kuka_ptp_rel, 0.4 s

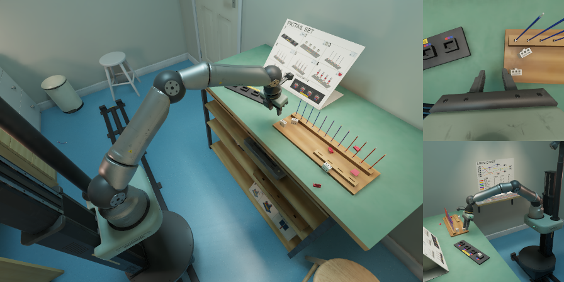R joints -21 52 -37 63 39 56 -25, 772 40 67, 35 6 -94, 13 -99 -1, 37. Torso joints 377. Base. Camera 224 -435 697, 26 58 -77, 87 -49 -8

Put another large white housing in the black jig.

PTP_REL {A1 5.46, A2 3.72, A3 -0.78, A4 -6.58, A5 -1.01, A6 7.14, A7 0.44}
